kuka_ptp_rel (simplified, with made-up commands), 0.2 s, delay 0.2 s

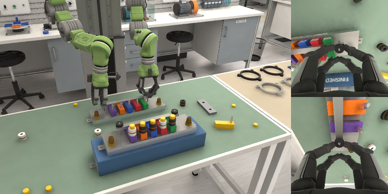R joints -26 -14 70 41 34 -123 58, 469 -48 80, 3 -15 -99, 98 18 0, 17, tips 19 -16 145, 18 17 145, -18 4 146, -18 -5 145. L joints -2 -33 62 77 41 -120 -45, 439 187 80, 14 0 -99, -3 100 0, 17, tips 19 15 145, 18 -17 145, -18 -4 145, -18 5 145. Torso joints 768. Base. Camera 1433 -18 680, -84 16 -52, 19 98 0

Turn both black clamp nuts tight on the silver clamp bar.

R: PTP_REL {A1 0.03, A2 -0.07, A3 0.04, A4 0.06, A5 0.02, A6 -0.01, A7 -0.02}
R: GRIP(22.1)
R: SET_thumb({thumb_x -0.4, thumb_y -3.0, thumb_z 0.0})
R: SET_index({index_x 0.0, index_y 2.3, index_z 0.3})
R: SET_middle({middle_x 0.0, middle_y 2.0, middle_z -0.2})
R: SET_ring({ring_x 0.0, ring_y -2.2, ring_z 0.0})
L: PTP_REL {A1 -0.06, A2 -0.03, A3 0.03, A4 0.03, A5 -0.01, A6 -0.02, A7 0.06}
L: GRIP(22.7)
L: SET_thumb({thumb_x 0.3, thumb_y 2.5, thumb_z -0.5})
L: SET_index({index_x 0.0, index_y -1.1, index_z 0.3})
L: SET_middle({middle_x 0.0, middle_y -2.3, middle_z 0.0})
L: SET_ring({ring_x 0.0, ring_y 1.9, ring_z -0.3})
